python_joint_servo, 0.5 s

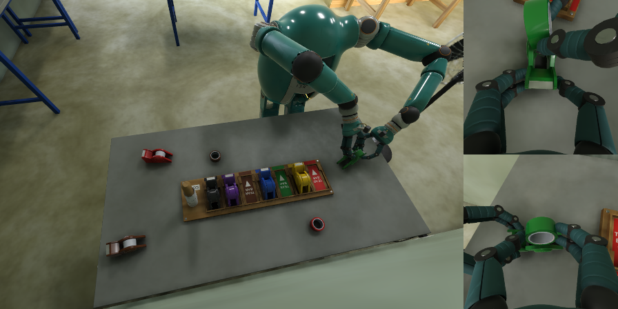R joints 119 21 -111 102 47 -54 -158, 505 107 87, 65 24 -72, 35 -94 -1, 44, tips 0 -31 145, 12 30 146, -12 31 146. L joints 70 74 -76 105 -69 32 -131, 489 166 39, 24 -64 -73, -94 -35 0, 38, tips 0 28 145, 12 -27 146, -12 -28 146. Torso joints 473. Base. Camera 872 -544 879, -49 12 -87, 18 98 3
right.servo_j([2.076, 0.375, -1.938, 1.784, 0.821, -0.935, -2.760])
right.gripper.move(0.044)
right.move_thumb(0.000, -0.031, 0.145)
right.move_index(0.012, 0.030, 0.146)
right.move_middle(-0.012, 0.031, 0.146)
left.servo_j([1.217, 1.293, -1.331, 1.830, -1.202, 0.564, -2.286])
left.gripper.move(0.038)
left.move_thumb(0.000, 0.028, 0.145)
left.move_index(0.012, -0.027, 0.146)
left.move_middle(-0.012, -0.028, 0.146)
torso.move(0.473)
base.move(0.000, 0.000, 0.000)

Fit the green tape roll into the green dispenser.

right.servo_j([2.033, 0.334, -1.988, 1.816, 0.582, -1.039, -2.577])
right.gripper.move(0.029)
right.move_thumb(0.000, -0.011, 0.139)
right.move_index(0.012, 0.014, 0.142)
right.move_middle(-0.012, 0.014, 0.142)
left.servo_j([1.218, 1.292, -1.332, 1.830, -1.203, 0.565, -2.286])
left.gripper.move(0.024)
left.move_thumb(0.000, 0.004, 0.137)
left.move_index(0.012, -0.008, 0.139)
left.move_middle(-0.012, -0.008, 0.140)
